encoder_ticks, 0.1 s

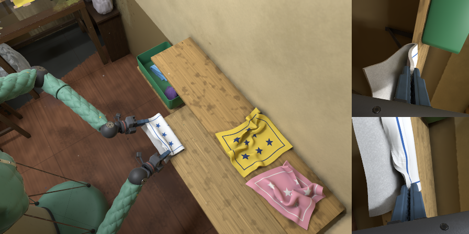R joints 2 21 -19 113 3 -40 -71, 762 -183 816, 90 21 -37, 36 9 93, 3. L joints 42 36 -79 110 -20 -63 -6, 762 34 815, 92 -15 -37, 37 -6 93, 3. Torso joints 744. Base. Camera 595 -554 2079, 23 37 -90, 83 -55 -2
2071,2291,1835,3334,2085,1593,1238,3,2526,2453,1153,3298,1820,1329,1974,3,744,0,0,2048

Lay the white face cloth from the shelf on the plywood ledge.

2066,2290,1836,3335,2081,1601,1239,1,2523,2453,1152,3300,1812,1328,1977,3,744,0,0,2048
